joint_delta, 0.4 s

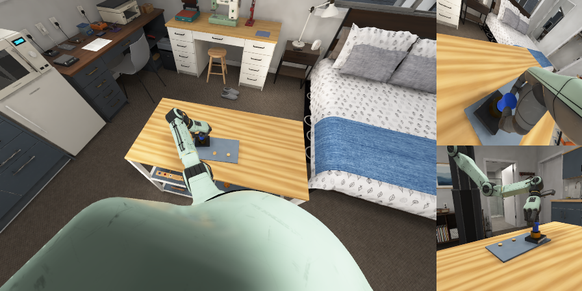R joints -55 35 63 -37 -100 90, 536 447 91, -1 -1 -100, 76 -65 0, 19, tips 23 30 129, 23 81 130, 8 54 76, -14 51 67. Torso joints 695. Camera 102 57 884, 46 28 -85, 53 -85 1

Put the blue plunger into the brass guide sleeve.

R500499484501514510485t501506498i501492497m500500500r500500500
